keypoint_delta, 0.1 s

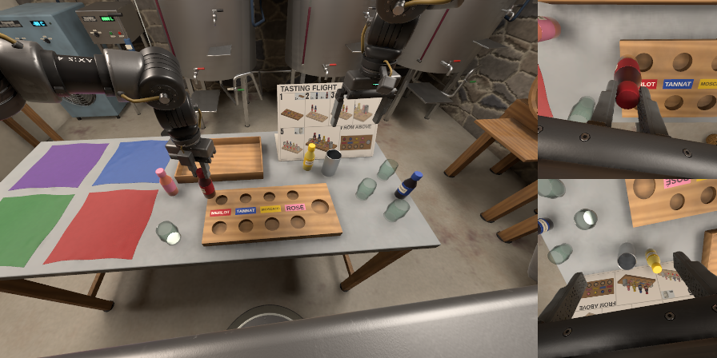R 235 311 464, 0 100 0, -99 0 -12, 110. L -203 447 390, 0 100 0, 99 0 -15, 26. Base. Camera 617, 0 77 63, 100 0 0

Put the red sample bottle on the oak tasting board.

R500500500 L508499500493500508507500493
